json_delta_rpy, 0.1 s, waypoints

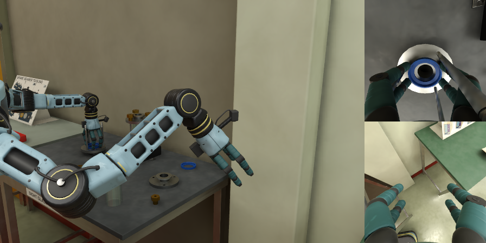R 634 -430 267, 60 -10 -79, -15 -99 0, 84, tips 19 -50 131, 19 50 131, -19 50 131, -19 -50 131. L 460 560 44, 0 0 -100, 26 -97 0, 54, tips 19 35 131, 19 -36 131, -19 -36 131, -19 35 131. Base. Camera 174 -1127 617, 40 88 -27, 91 -41 0

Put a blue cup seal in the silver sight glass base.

{"right": {"position": {"x": 0.4, "y": 0.7, "z": 0.2}, "grip": 0.74, "thumb": {"thumb_x": 0.0, "thumb_y": 0.5, "thumb_z": -0.2}, "index": {"index_x": 0.0, "index_y": 0.4, "index_z": -0.1}, "middle": {"middle_x": 0.0, "middle_y": 1.2, "middle_z": 0.4}, "ring": {"ring_x": 0.0, "ring_y": -0.4, "ring_z": 0.0}}, "left": {"position": {"x": 0.1, "y": 0.3, "z": -1.2}, "rotation": {"roll": -0.2, "pitch": 0.1, "yaw": -0.1}, "grip": 0.56, "thumb": {"thumb_x": 0.0, "thumb_y": 5.9, "thumb_z": 0.0}, "index": {"index_x": 0.0, "index_y": -6.1, "index_z": 0.0}, "middle": {"middle_x": 0.0, "middle_y": -6.1, "middle_z": 0.0}, "ring": {"ring_x": 0.0, "ring_y": 5.9, "ring_z": 0.0}}, "base": {"forward": -0.2, "left": 0.0, "turn_left": 0.0}}
